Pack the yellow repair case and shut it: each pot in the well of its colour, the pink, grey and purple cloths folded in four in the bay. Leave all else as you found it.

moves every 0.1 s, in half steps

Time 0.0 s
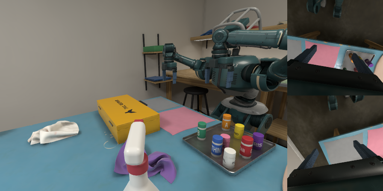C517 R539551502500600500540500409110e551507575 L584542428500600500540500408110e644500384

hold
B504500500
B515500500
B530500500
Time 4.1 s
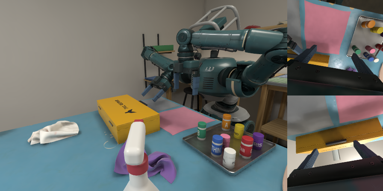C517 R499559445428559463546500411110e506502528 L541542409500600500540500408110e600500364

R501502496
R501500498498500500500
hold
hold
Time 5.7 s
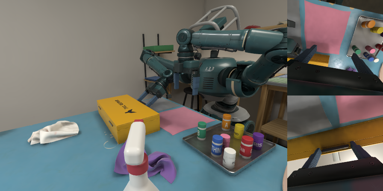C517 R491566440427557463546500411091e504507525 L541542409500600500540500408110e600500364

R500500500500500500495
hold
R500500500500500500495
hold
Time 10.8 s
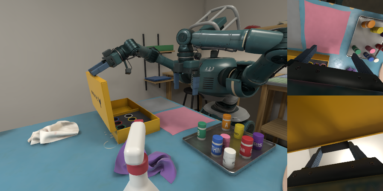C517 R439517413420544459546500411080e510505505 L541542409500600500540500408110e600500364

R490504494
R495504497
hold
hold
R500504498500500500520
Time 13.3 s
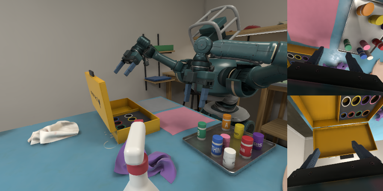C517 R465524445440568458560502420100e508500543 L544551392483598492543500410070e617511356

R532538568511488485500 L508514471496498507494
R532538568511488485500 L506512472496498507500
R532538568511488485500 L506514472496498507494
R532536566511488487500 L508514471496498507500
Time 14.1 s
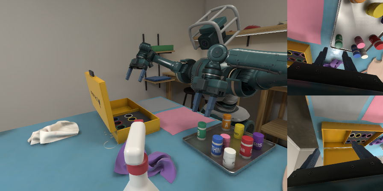C517 R480540474462584461573501432100e511509568 L547557380472595486545500411047e628519353

R516518533504494493500 L503506485
R512512524505496495500 L502504489499500502500
R508508515503498495500 L501504494
R503504505501498498500 L501502498
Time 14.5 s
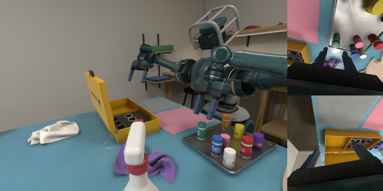C517 R483543479467586462575500434100e513512572 L547558377470594485546500411047e630521353

hold
R500500500 L500500500
hold
L500502500
L500508500
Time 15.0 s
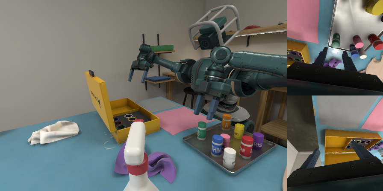C517 R483543479468587462576500435100e513512572 L547558377470594485546500411047e630521353

L500518500
L500532500
L500540500
L500536500
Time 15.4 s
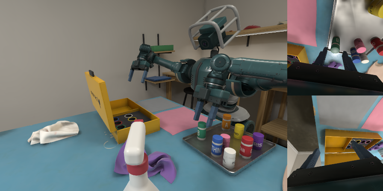C517 R483543479467587462576500435100e513512572 L547565377470594485546500411047e631523353

L500530502
L500522500
L500514500
L500506500
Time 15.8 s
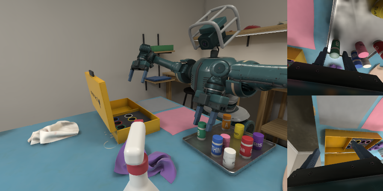C517 R483543479467587462576500435100e513512572 L547569377470594485546500411047e631525352

hold
hold
L500500500500500500494
hold
L500500500498500500494
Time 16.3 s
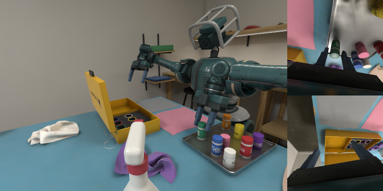C517 R483543479467587462576500435100e513512572 L547569377470594485546500411041e631525352

L500500500500500500494
L500500500500500500494
L500500500500500500494
L500500500500500500494
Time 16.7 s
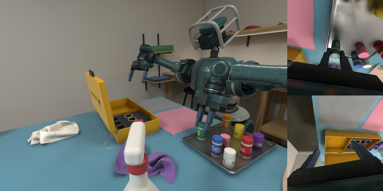C517 R483543479467587462576500435100e513512572 L547569377470594484546500411029e631525352

L500500500500500500494
hold
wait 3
L500488500
L500474500
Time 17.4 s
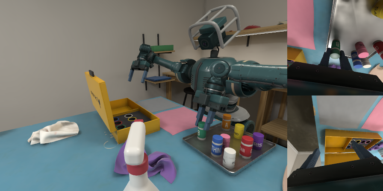C517 R483543479467587462576500435100e513512572 L547568377470594484546500411028e631525352

L500458500
L498448500
L490438502e487468505
Re504494501 L481436507
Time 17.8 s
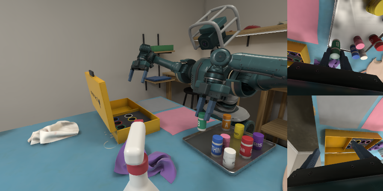C517 R483543479467587462576500435100e513512572 L547559377470594484546500411028e629521353

L456454512
L432476516
L416494520
L411500523
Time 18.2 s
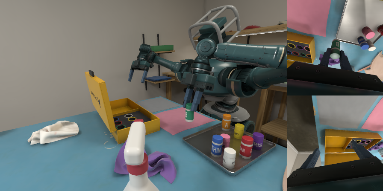C517 R483543479467587462576500435100e513511572 L534551381471594484546500411028e616512355

L409500523
L409500523
L409502523e421482529
L409502523e420482535
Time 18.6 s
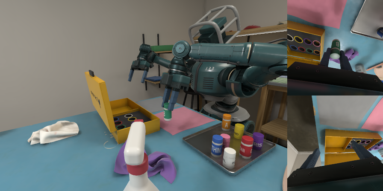C517 R483543479467587462576500435100e513511572 L514551386470594484546500411028e598508361

L411502523e423488539
L409502523e422496543
L408502521e423500547
L408500521
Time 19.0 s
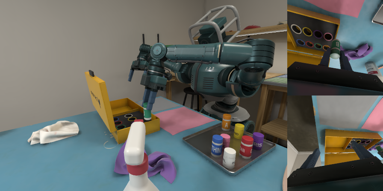C517 R483543479467587462576500435100e513511572 L495552392471594484546500411028e580506371

L410500521
L410502521
L416504520
L428506519
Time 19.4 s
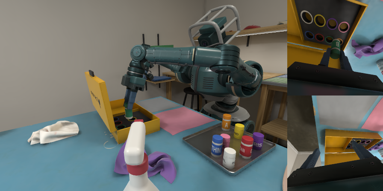C517 R483543479467587462576500435100e513511572 L476552397470594485546500411028e564509384

L449516512
L468528505
L485534499
L496534499
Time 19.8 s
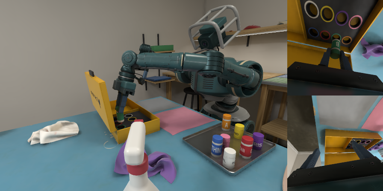C517 R483543479467587462576500435100e513511572 L468556399470594484546500411028e558513391

L500526500
L502516500
L501508498
hold
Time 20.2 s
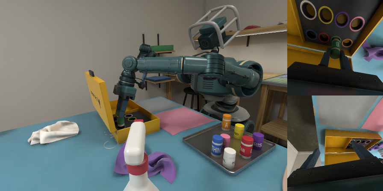C517 R483543479467587462576500435100e513511572 L468561399470594484546500411028e558515390

hold
hold
L499506502
L497512503
L497516503
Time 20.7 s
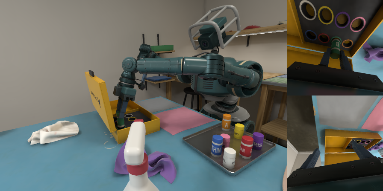C517 R483543479467587462576500435100e513511572 L468563399470594484546500411028e558515390

L498512500
L500512500
L500512500
L500514500
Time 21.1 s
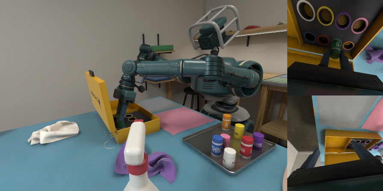C517 R483543479467587462576500435100e513511572 L468565399470594484546500411028e557517390

L500516500
L500514500
L500510500
L500506500
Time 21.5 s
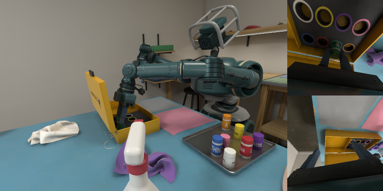C517 R483543479467587462576500435100e513511572 L468568399470594484546500411028e557518389

hold
hold
hold
hold
L500498500500500500510
